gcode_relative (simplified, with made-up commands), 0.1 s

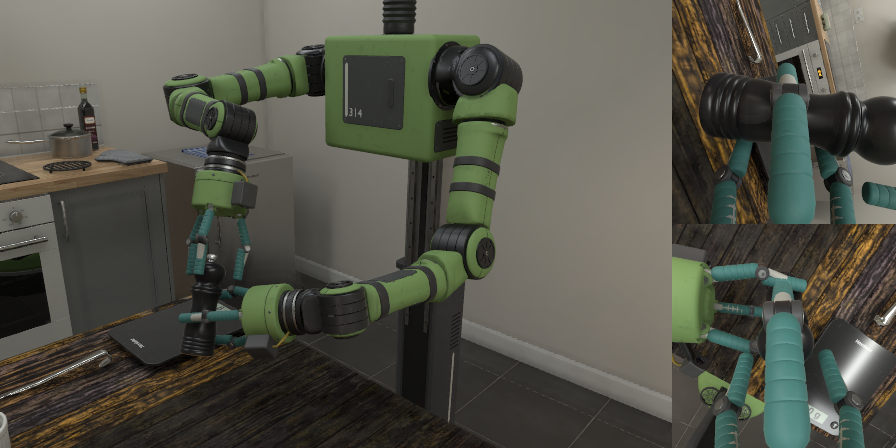R 543 46 186, 39 22 -89, 86 -44 27, 73. L 565 51 117, 42 -88 -22, 16 -17 97, 62. Camera 964 725 509, -68 -67 -31, -70 71 0

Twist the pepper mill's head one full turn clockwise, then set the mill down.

T1 G91 G1 X0.0 Y0.0 Z0.0 A0.0 B0.0 C0.0 S32.9
T2 G91 G1 X0.0 Y0.0 Z0.0 A0.0 B0.0 C0.0 S52.4
